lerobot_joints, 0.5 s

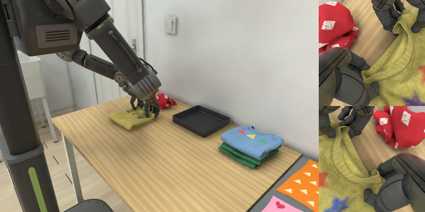R joints 31 15 -69 71 24 -51 40, 456 -6 777, -24 -1 -97, 91 36 -22, 6, tips 15 38 99, 17 55 103, 3 58 103, -11 60 102, -23 62 92. L joints 33 29 -72 78 32 -46 38, 457 103 777, -24 0 -97, -91 34 23, 3, tips 15 -39 98, 17 -52 103, 3 -57 103, -11 -59 102, -24 -61 92. Torso joints 871. Base. Camera -183 -818 1311, 60 68 -42, 75 -66 -1
{"right_j1.pos": 31.4, "right_j2.pos": 14.5, "right_j3.pos": -69.3, "right_j4.pos": 70.6, "right_j5.pos": 24.0, "right_j6.pos": -51.0, "right_j7.pos": 39.9, "right_grip.pos": 7, "right_thumb_x.pos": 14.6, "right_thumb_y.pos": 38.2, "right_thumb_z.pos": 98.7, "right_index_x.pos": 17.3, "right_index_y.pos": 54.9, "right_index_z.pos": 103.3, "right_middle_x.pos": 3.4, "right_middle_y.pos": 57.8, "right_middle_z.pos": 103.5, "right_ring_x.pos": -10.7, "right_ring_y.pos": 60.3, "right_ring_z.pos": 102.3, "right_little_x.pos": -23.3, "right_little_y.pos": 61.7, "right_little_z.pos": 91.8, "left_j1.pos": 32.7, "left_j2.pos": 29.2, "left_j3.pos": -72.2, "left_j4.pos": 78.0, "left_j5.pos": 32.1, "left_j6.pos": -45.7, "left_j7.pos": 38.1, "left_grip.pos": 4, "left_thumb_x.pos": 14.7, "left_thumb_y.pos": -39.2, "left_thumb_z.pos": 98.0, "left_index_x.pos": 17.3, "left_index_y.pos": -52.2, "left_index_z.pos": 103.1, "left_middle_x.pos": 3.5, "left_middle_y.pos": -57.0, "left_middle_z.pos": 103.3, "left_ring_x.pos": -10.9, "left_ring_y.pos": -59.2, "left_ring_z.pos": 102.2, "left_little_x.pos": -23.6, "left_little_y.pos": -60.6, "left_little_z.pos": 92.0, "t1.pos": 871.3, "forward.pos": 0.0, "left.pos": 0.0, "turn_left.pos": 0.0}

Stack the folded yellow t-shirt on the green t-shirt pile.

{"right_j1.pos": 31.5, "right_j2.pos": 14.6, "right_j3.pos": -69.4, "right_j4.pos": 70.8, "right_j5.pos": 25.8, "right_j6.pos": -52.9, "right_j7.pos": 39.1, "right_grip.pos": 3, "right_thumb_x.pos": 14.2, "right_thumb_y.pos": 37.7, "right_thumb_z.pos": 100.5, "right_index_x.pos": 17.3, "right_index_y.pos": 50.7, "right_index_z.pos": 103.6, "right_middle_x.pos": 3.7, "right_middle_y.pos": 53.4, "right_middle_z.pos": 103.8, "right_ring_x.pos": -10.7, "right_ring_y.pos": 51.7, "right_ring_z.pos": 102.4, "right_little_x.pos": -23.0, "right_little_y.pos": 54.2, "right_little_z.pos": 91.9, "left_j1.pos": 33.1, "left_j2.pos": 29.3, "left_j3.pos": -72.7, "left_j4.pos": 78.1, "left_j5.pos": 34.3, "left_j6.pos": -47.8, "left_j7.pos": 37.1, "left_grip.pos": 9, "left_thumb_x.pos": 12.9, "left_thumb_y.pos": -32.2, "left_thumb_z.pos": 102.2, "left_index_x.pos": 17.2, "left_index_y.pos": -48.9, "left_index_z.pos": 104.2, "left_middle_x.pos": 3.6, "left_middle_y.pos": -52.3, "left_middle_z.pos": 104.1, "left_ring_x.pos": -10.9, "left_ring_y.pos": -48.6, "left_ring_z.pos": 102.3, "left_little_x.pos": -22.6, "left_little_y.pos": -50.1, "left_little_z.pos": 92.1, "t1.pos": 871.3, "forward.pos": -0.1, "left.pos": 0.0, "turn_left.pos": 0.0}
